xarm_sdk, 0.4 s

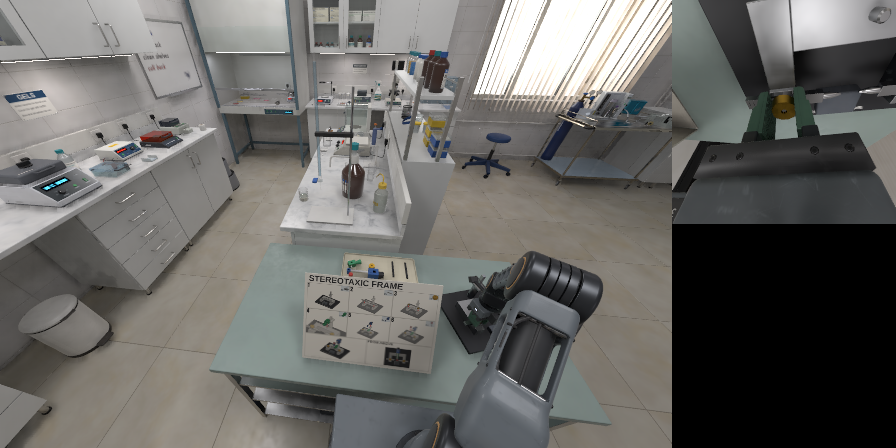R 485 -267 71, 0 -1 -100, 36 -93 0, 25. Base. Camera 25 177 830, 77 10 -63, 13 -99 0
arm.set_servo_cartesian([484.9, -267.5, 71.0, 179.7, 0.2, 21.2])
arm.set_gripper_position(227)
base.move(0.0, 0.0, 0.0)

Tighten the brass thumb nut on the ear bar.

arm.set_servo_cartesian([484.9, -267.5, 70.9, 179.7, 0.2, 19.9])
arm.set_gripper_position(335)
